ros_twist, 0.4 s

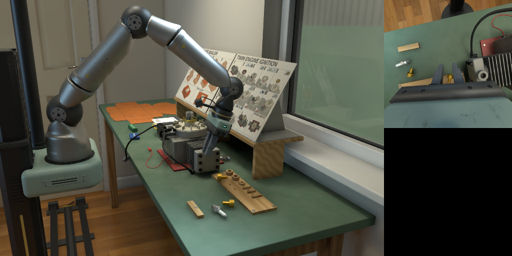R 474 -196 126, -36 4 -93, 10 99 1, 21. Base. Camera 42 -1212 539, 33 90 -29, 94 -35 0

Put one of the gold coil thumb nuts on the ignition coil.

twist: {linear: {x: 0.054, y: -0.242, z: -0.064}, angular: {x: 0.05, y: 0.19, z: -0.53}}
gripper: {position: 0.021}
cmd_vel: {linear: {x: 0.000, y: 0.000}, angular: {z: 0.000}}
